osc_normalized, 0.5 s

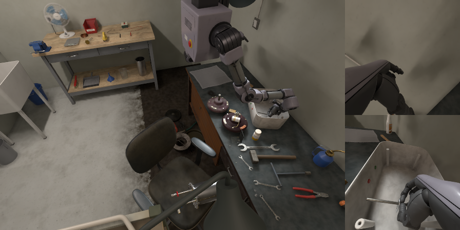R 458 -270 837, -39 5 -92, 66 72 -24, 0, tips 15 37 108, 21 51 110, 5 44 67, -12 42 60, -27 39 55. L 509 344 1110, 47 20 -86, -88 14 -45, 72, tips 15 12 123, 26 -105 125, 5 -44 74, -11 -40 66, -27 -38 59. Base. Camera -400 -952 1818, 13 67 -73, 97 -25 -6

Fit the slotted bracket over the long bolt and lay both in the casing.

[0.061, 0.140, -0.213, -0.028, -0.068, 0.001, 1.00, 0.000, 0.000, 0.000, 0.000, 0.000, 0.000, 0.000, 0.000, 0.000, 0.000, 0.000, 0.000, 0.000, 0.000, 0.000, 0.000, 0.000, 0.000, 0.000, 0.000, 0.000, -0.49, 0.000, 0.000, 0.000, 0.000, 0.000, 0.000, 0.000, 0.000, 0.000, 0.000, 0.000, 0.000, 0.000, 0.000, 0.000, 0.000, 0.000, 0.000]
